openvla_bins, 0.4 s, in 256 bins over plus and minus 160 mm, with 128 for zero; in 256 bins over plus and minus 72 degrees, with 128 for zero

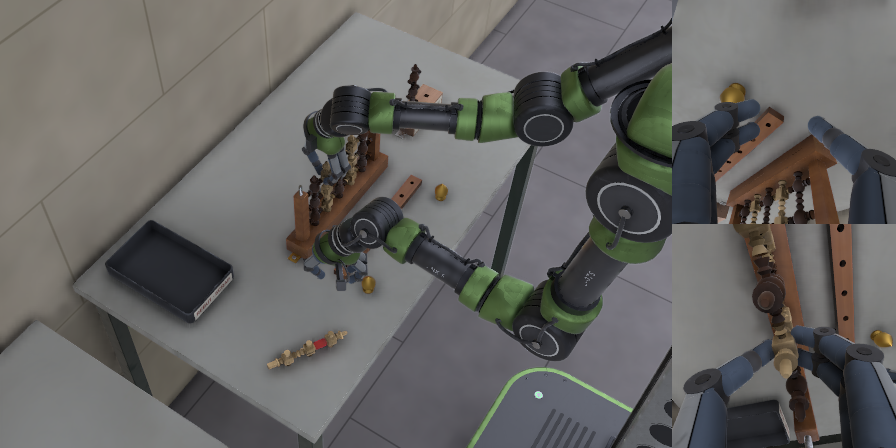R -22 -106 1776, 1 62 78, 74 52 -43, 11, tips 0 -14 143, 12 14 145, -12 13 145. L 1 98 1703, 0 45 90, -100 2 -1, 44, tips 0 31 146, 12 -30 147, -12 -30 146. Base. Camera 1481, 0 -62 -78

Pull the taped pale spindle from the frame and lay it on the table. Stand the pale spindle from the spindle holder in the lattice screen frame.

128 124 123 128 128 128 0 128 128 128 128 127 128 128 128 128 128 128 128 128 128 128 87 128 128 128 128 128 128 128 128 128 128 128 128
